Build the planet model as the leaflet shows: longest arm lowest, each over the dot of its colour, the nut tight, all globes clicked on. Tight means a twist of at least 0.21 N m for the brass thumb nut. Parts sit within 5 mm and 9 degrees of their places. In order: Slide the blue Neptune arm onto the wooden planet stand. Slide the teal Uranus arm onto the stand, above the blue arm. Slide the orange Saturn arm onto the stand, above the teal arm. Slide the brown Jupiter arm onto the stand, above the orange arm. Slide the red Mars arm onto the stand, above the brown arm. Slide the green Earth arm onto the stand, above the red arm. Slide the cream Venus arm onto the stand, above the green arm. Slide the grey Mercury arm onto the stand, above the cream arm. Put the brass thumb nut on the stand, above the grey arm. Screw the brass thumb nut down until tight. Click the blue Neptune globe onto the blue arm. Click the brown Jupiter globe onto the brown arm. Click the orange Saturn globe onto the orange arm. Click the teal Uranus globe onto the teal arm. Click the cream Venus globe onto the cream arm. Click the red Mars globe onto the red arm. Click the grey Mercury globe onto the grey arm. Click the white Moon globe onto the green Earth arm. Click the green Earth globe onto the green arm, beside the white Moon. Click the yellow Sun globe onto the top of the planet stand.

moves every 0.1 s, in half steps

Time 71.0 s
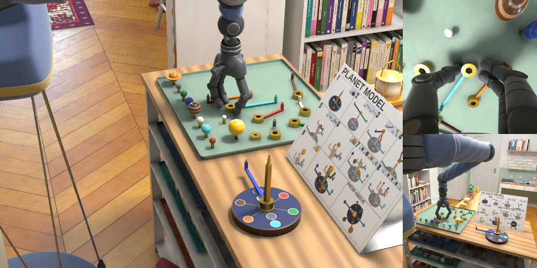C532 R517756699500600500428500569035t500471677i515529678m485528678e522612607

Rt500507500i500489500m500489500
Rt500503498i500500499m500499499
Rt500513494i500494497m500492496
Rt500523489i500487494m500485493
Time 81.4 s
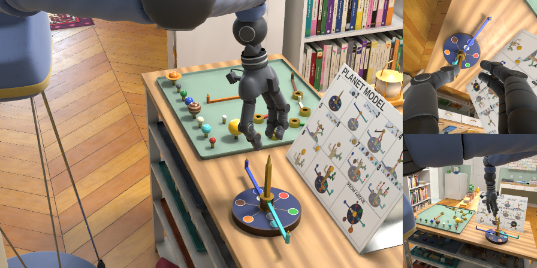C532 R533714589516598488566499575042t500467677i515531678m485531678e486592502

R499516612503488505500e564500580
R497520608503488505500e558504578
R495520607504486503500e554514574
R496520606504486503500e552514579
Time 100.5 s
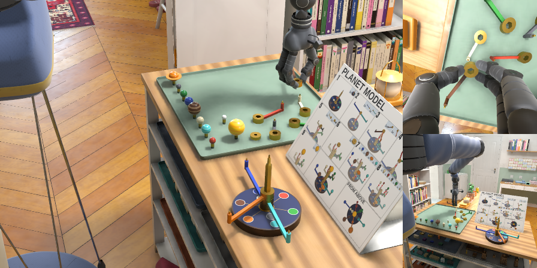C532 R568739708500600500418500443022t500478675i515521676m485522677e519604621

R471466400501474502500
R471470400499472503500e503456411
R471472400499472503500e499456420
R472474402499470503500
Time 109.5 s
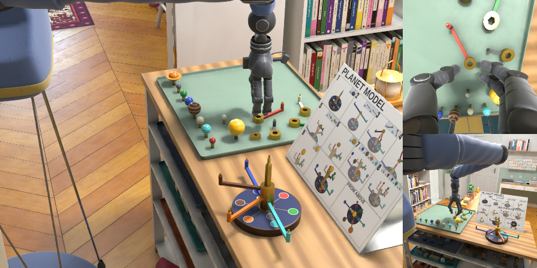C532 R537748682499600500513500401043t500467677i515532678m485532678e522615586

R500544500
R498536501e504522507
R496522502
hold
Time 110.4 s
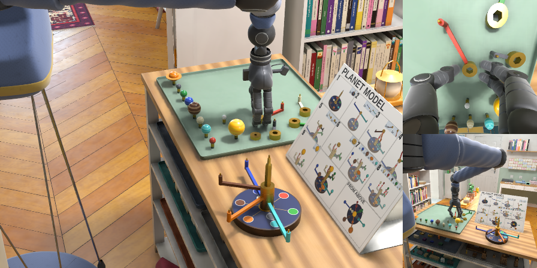C532 R537756682500600500513500401042t500467676i515532678m485531678e522620587

hold
Rt500511500i500489500m500489500
Rt500507497i500495498m500496498
Rt500517493i500487495m500490496
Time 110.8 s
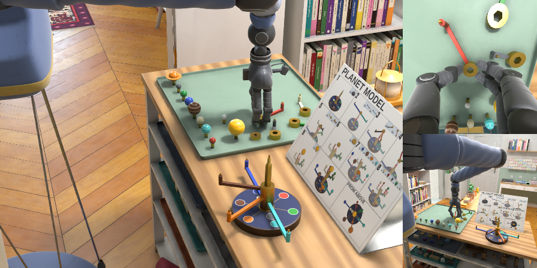C532 R537756682500600500513500401025t500475677i515523679m485522678e522620587

Rt500524488i500482492m500485493
R498494501
R498486501t500525489i500479492m500483494
R498474501t500524490i500478492
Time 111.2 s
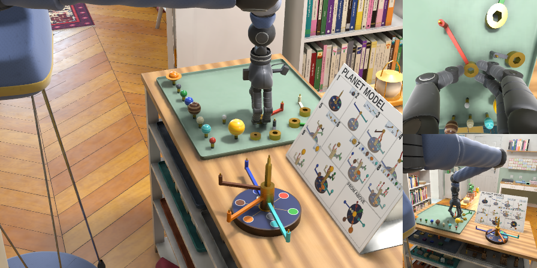C532 R537755682500600500513500401021t500478675i515523678m485521676e522619587

R496466502
R496466502
R498474501
R498484501
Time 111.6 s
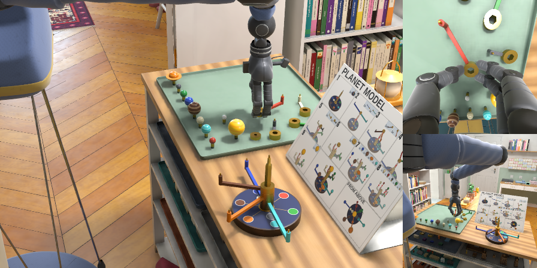C532 R537749682500600500513500401021t500478675i515523678m485521676e522616586

hold
hold
R499480498
R497464490
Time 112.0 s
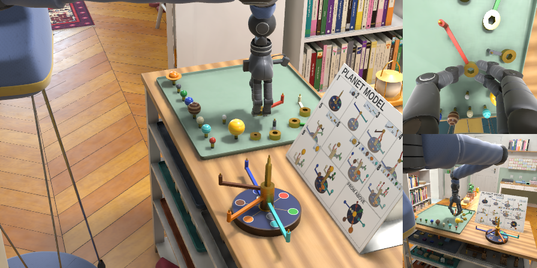C532 R537748682500600500513500401021t500478675i515523678m485521676e522615585

R497452466
R494450438
R495452418500498500500
R495458409
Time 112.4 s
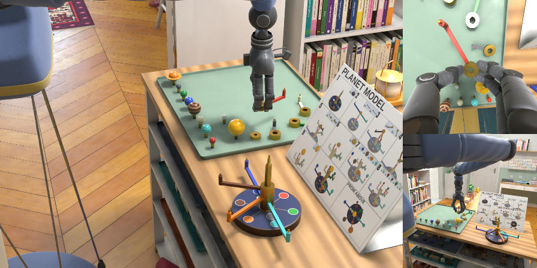C532 R537738670500600500514500401021t500478675i515523678m485520676e521608572

R494462405497498499500e479472412
R495464402497498499500e475468412
R494466405498498501500e471474409
R495466404498498501500e469476413
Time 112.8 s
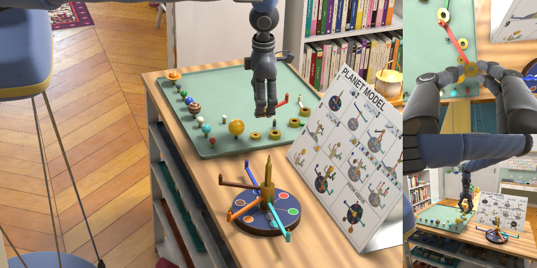C532 R536730649501600500515500401021t500478675i515523678m485521676e515601552

R495470402497498499500
R494468401497498499500
R492468402498498501500
R495466402498498501500
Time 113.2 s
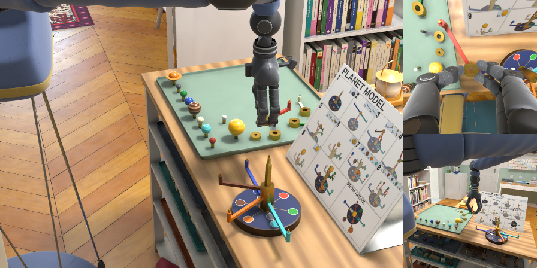C532 R536724627502600499517499401021t500478675i515523678m485521676e507597532

R494468405497498499500e452482419
R494468405497498499500
R493468403
R495468402498498501500
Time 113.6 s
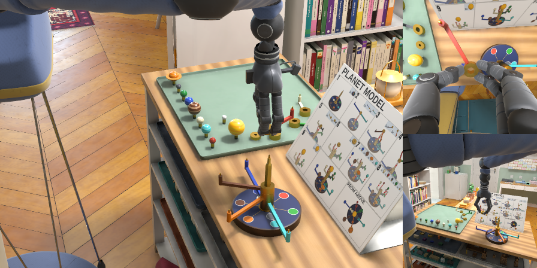C532 R535718605502600499518498402021t500478675i515523678m485521676e495594513

R495468402497496499500e438492423
R495468404e438494428
R493468408e438500432
R494470419e442502440
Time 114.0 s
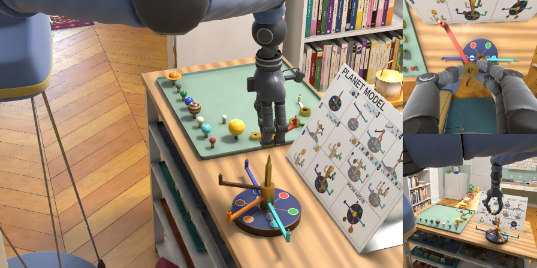C532 R535712584503600498520498402021t500478675i515523678m485521676e481592497

R495478436498498501500t500523490i500477491m500484495e457504457
R497484457
R497490481
R498494496
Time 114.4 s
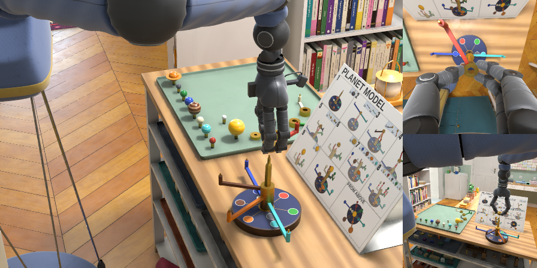C532 R534709574503600498521497402021t500478675i515523678m485520677e474593490

hold
hold
R497510499
R496528500
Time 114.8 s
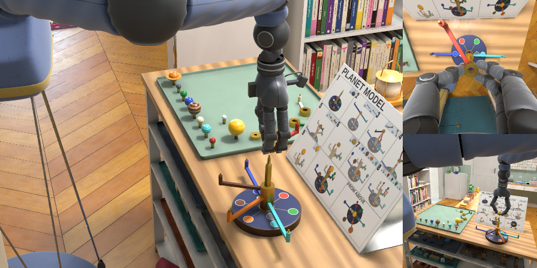C532 R535710573503600497521497402021t500478675i515523678m485520677e475593490

R496542500499502498500
R496546502
R498538501
R496532502
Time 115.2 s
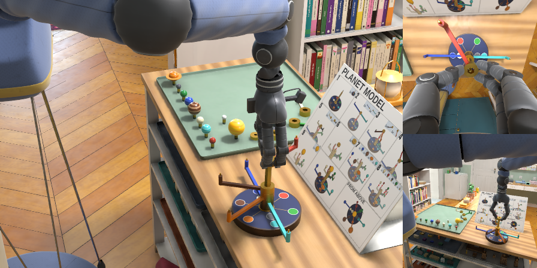C532 R534719573503600497520496402021t500478675i515523678m485520677e477598491

R497536504e505516502
R496550500e510522506
R496550500e509526505
R496544500e504522500
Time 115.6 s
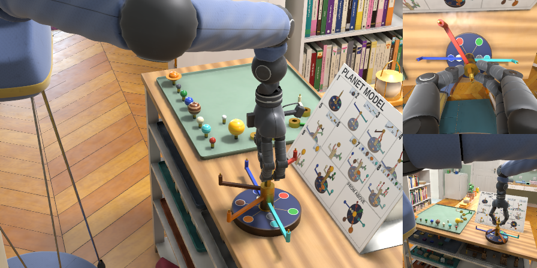C532 R535730573503600497520496402021t500478675i515523678m485520677e479601492

R496532500e502514499
R496516500500498500500e503510501
R496504502
hold
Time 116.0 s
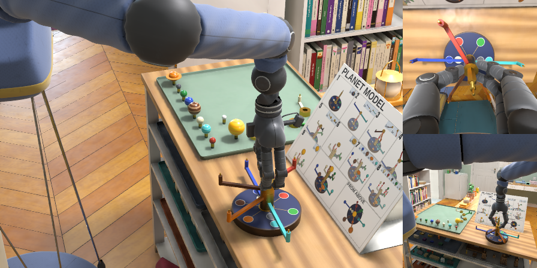C532 R535735574503600497521497402021t500478675i515523678m485520677e480603493

R496498500
hold
R496498500t500518493i500482494m500488496
Rt500506498i500494498m500496499
Rt500499500i500501500m500501500
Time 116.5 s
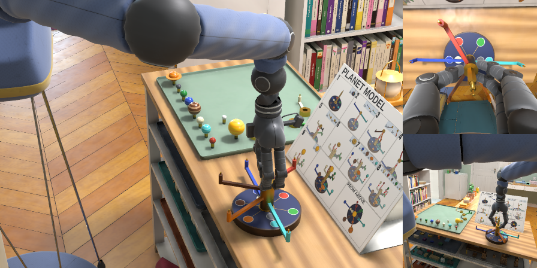C532 R535735573503600497521497402023t500477676i515523678m485520677e480603493

Rt500498500i500502500m500502500
Rt500498500i500503500m500503500
hold
hold
hold
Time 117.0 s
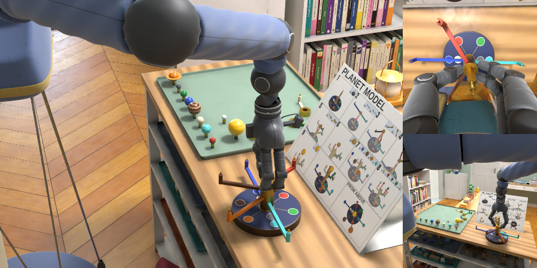C532 R534735573503600497521497402028t500474676i515526678m485523677e480603493

R499482503t500496500i500503500m500505500
R499464503t500494500i500505500m500507500
R497442504m500507501
R497424504t500496501
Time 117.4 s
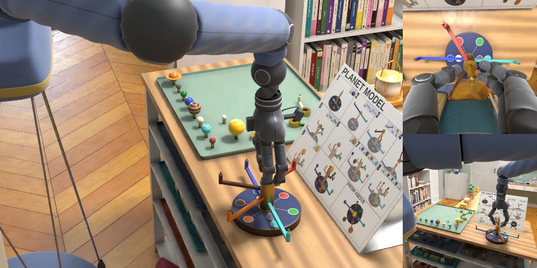C532 R534729573503600497521497402038t500469676i515530678m485529677e478601492

R498412514
R495416531500502500500e503464510
R493446563500508500500m500501500e528468535
R491482596501514502500e554480560
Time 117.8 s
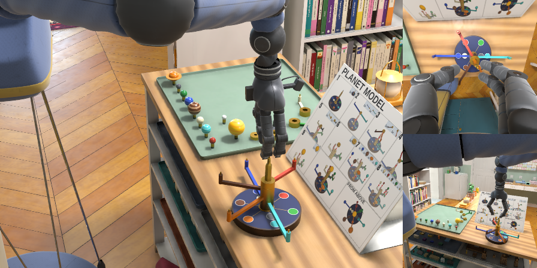C532 R534713580504600498518497402042t500467677i515531678m485531678e479593494

R491506609499520503500
R489512610501524502500
R488516608503524501500
R487518606502524499500e560510577
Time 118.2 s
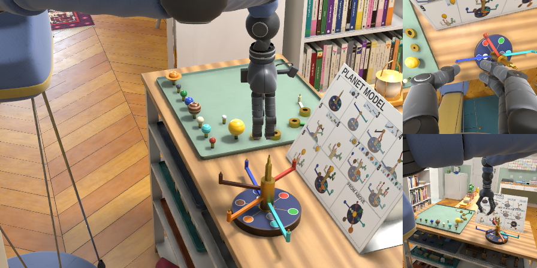C532 R532716604502600497502497400042t500467677i515531678m485532678e493593511

R487520606502524499500e559510585
R490518607503522501500e554514583
R496520606503522501500e551520586
R504520605502524499500
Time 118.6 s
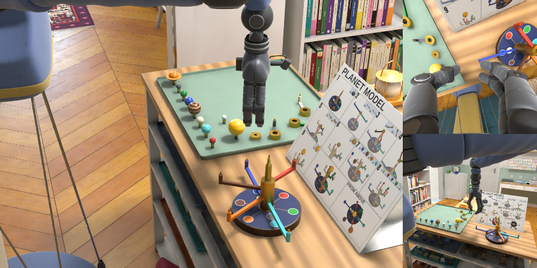C532 R530721627501600498484498401042t500467677i515531678m485532678e506595532

R512520603502524499500
R522522600502524499500
R535522599502524499500
R547520593502524499500e531524585
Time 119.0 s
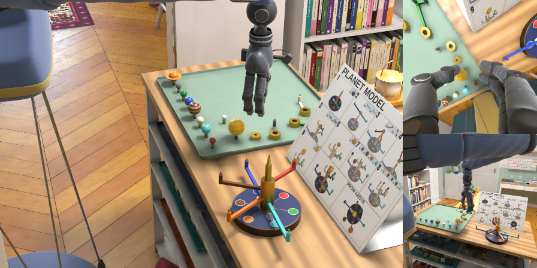C532 R535726648500600498466498406042t500467677i515531678m485532678e515600552

R561518584504524498500e524522577
R571518577504524498500e521524574
R577522567502524499500
R579526562501522497500
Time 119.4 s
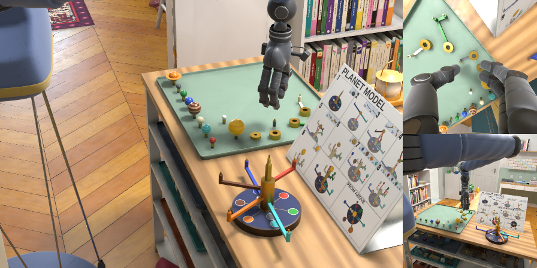C532 R550731666499600499450498414042t500467677i515531678m485532678e520605571

R571540554503518496500
R560548546503514496500
R538548528501510497500
R517538512
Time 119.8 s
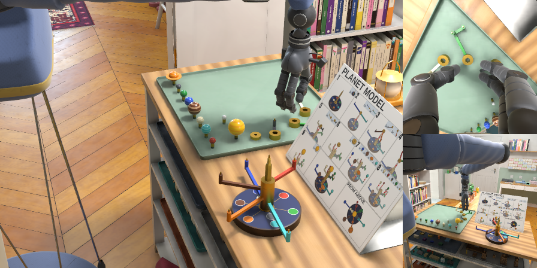C532 R563741676498600500440499420042t500467677i515531678m485532678e522614584

R504522503
hold
hold
R498512501
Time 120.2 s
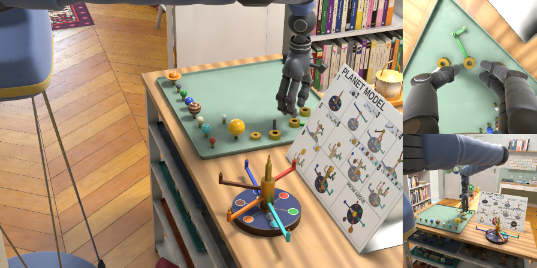C532 R564744676499600500440500420042t500467677i515531678m485532678e522616585

R498530501
R498544501
R498544501
R498534501
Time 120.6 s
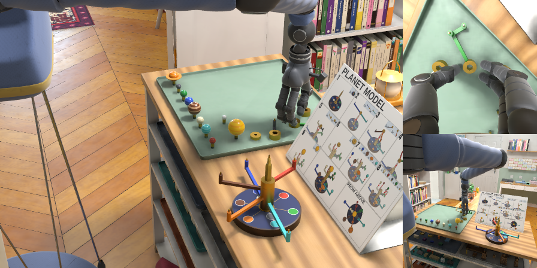C532 R564753676499600500440500420042t500467677i515531678m485532678e522621586

R498522501
hold
R498500501
hold
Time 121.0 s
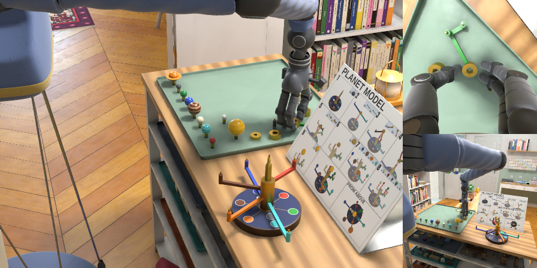C532 R564756676500600500440500420042t500467677i515531678m485532678e522623587

hold
Rt500509500i500492500m500492500
Rt500512500i500488500m500488500
Rt500513500i500488500m500488500
Rt500505498i500496499m500496499
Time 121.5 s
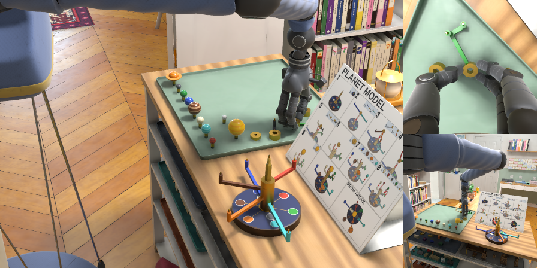C532 R564756676500600500440500420026t500475677i515523678m485523679e522623586

Rt500513494i500491496m500491496
Rt500517492i500489495m500488495
R496494502t500522490i500485494m500484494
R496488502t500523490i500484494m500482493
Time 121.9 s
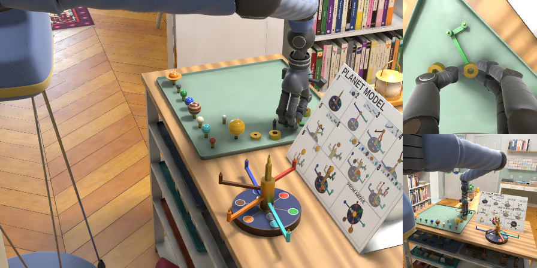C532 R564756676500600500440500420022t500477675i515521677m485523677e522623586

R498478501t500525489i500482493m500480492
R498468501t500524490
R498466501
R496470502
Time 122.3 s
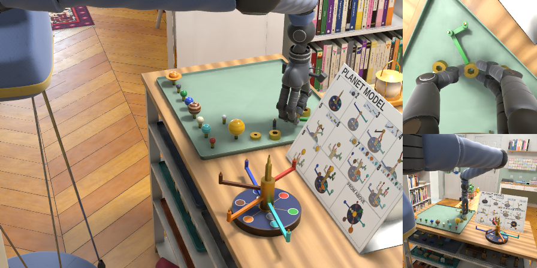C532 R564751676500600500440500420021t500478675i515521677m485523677e522620585

R498478501
hold
hold
hold
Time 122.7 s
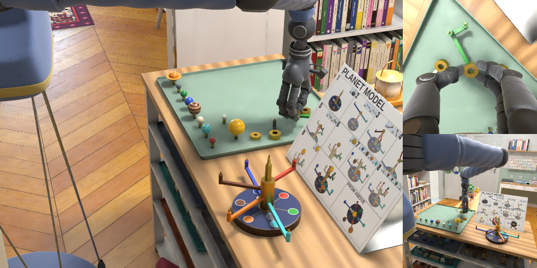C532 R564748676499600500440500420021t500478675i515521677m485523677e522619585

R496478500e502488499
R488460495e501474488
R464450477
R440450458500502500500
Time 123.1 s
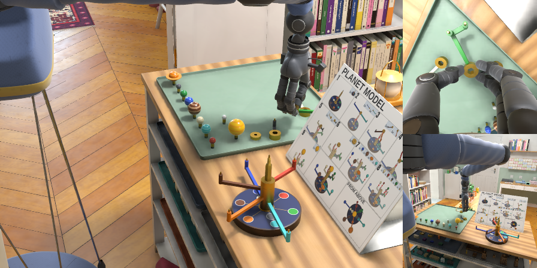C532 R561742673500600500440500420021t500478675i515521677m485523677e522614581

R424456446500504500500
R418462438498504501500
R417468434496504502500
R422470431496504502500e481482425
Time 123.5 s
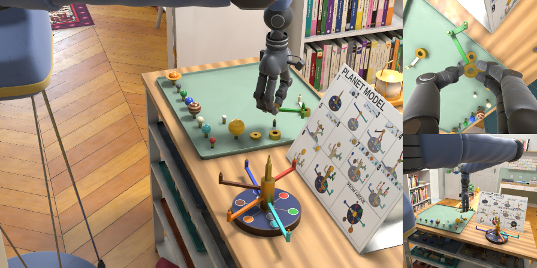C532 R544734660501600500438500422021t500478675i515521677m485523677e519609563

R433470422496504502500e477458425
R442468413497504504500e471444423
R456464406499504503500e464452413
R469466400499504503500e460474408
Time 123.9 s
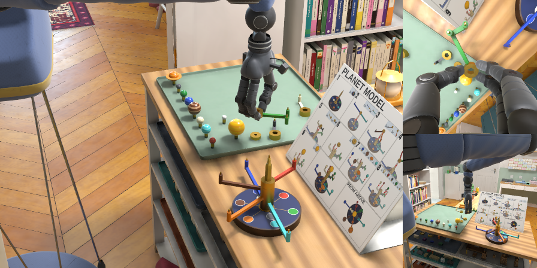C532 R532728641501600499435500424021t500478675i515521677m485523677e513599545

R481468398497504504500e458484409
R490468398497506504500e454486411
R497468399e451488413
R504468398496504502500e448490412
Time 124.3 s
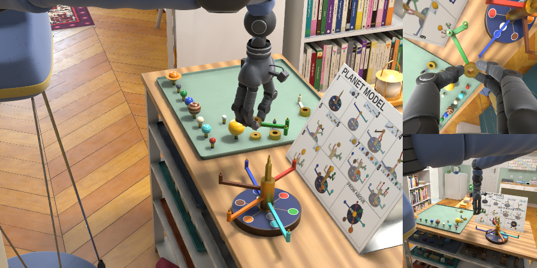C532 R531721619499600498433499426021t500478675i515521677m485523677e502595524

R505468397496504502500e446494417
R508468398497504499500e443494421
R508468398497504499500e442492426
R508468398496504502500e442494432
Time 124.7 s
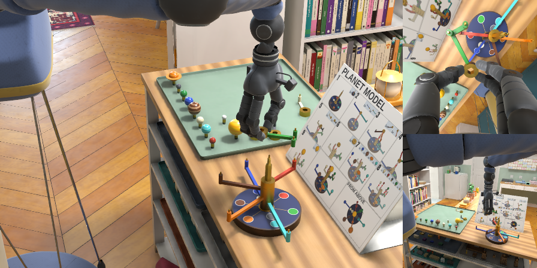C532 R533715596499600498431498428021t500478675i515521677m485523677e490593506

R507468401496504502500e442498435
R507470410e449502445
R505476433497502499500e459502458
R502482454e474504475
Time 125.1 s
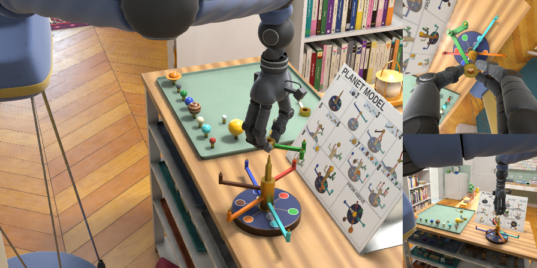C532 R535709576499600497429497430021t500478675i515521677m485523677e478592494

R501490479e487502486
R500494496
hold
hold
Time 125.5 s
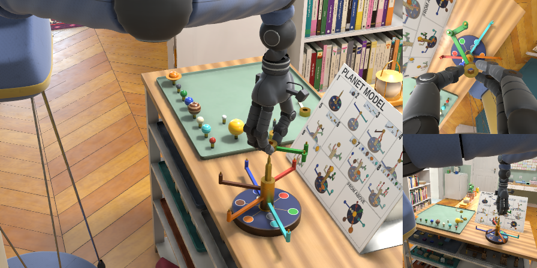C532 R535709573499600496429496430021t500478675i515521677m485523677e477592492

R496510502
R498524501
R499538503
R499544503
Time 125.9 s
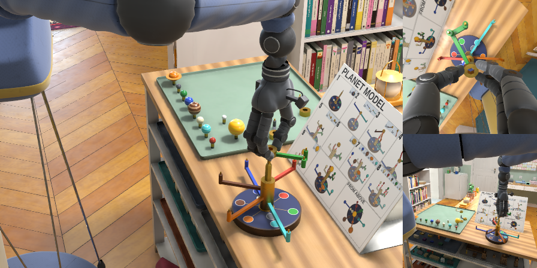C532 R536714573499600496429496430021t500478675i515521677m485523677e478595493

R496538502t500523491m500479492
R496530502
R496528502e502512499
R496534502e505514502
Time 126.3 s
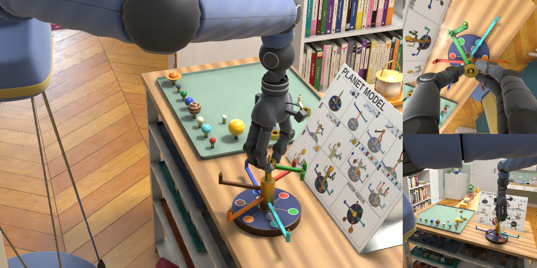C532 R535723573499600496429496430021t500478676i515521677m485523677e480598494

R496534502e504518500
R498532501e504520500
R498524501e502514499
R496514502
